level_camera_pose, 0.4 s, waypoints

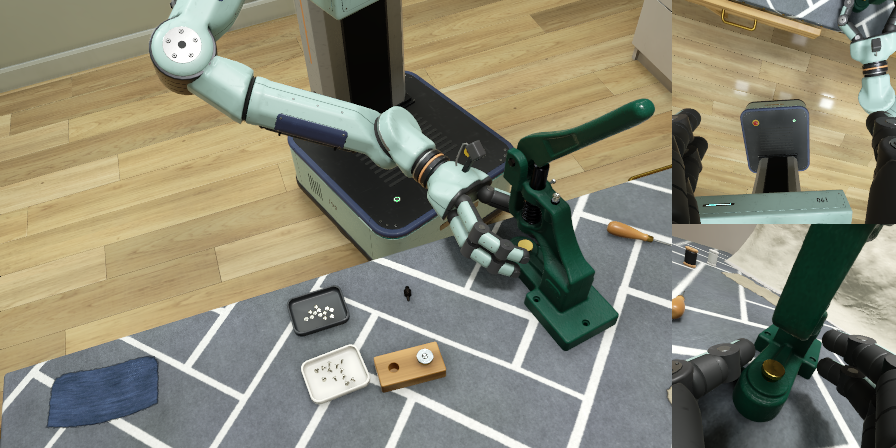R 193 764 548, 66 14 -74, -67 -35 -66, 62, tips 0 -39 175, 15 46 178, -15 45 178. L 258 429 851, 0 100 0, -82 0 -57, 152, tips 0 92 177, 15 -91 178, -15 -91 178. Camera 811, -9 78 62, 99 11 0
R548691387566514426433465434062t500500500i500500500m500500500 L565607463500600500418500443152t500500500i500500500m500500500

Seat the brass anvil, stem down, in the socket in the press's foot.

R547696389565516426434463435076t500486502 L565608462500600500418500443152
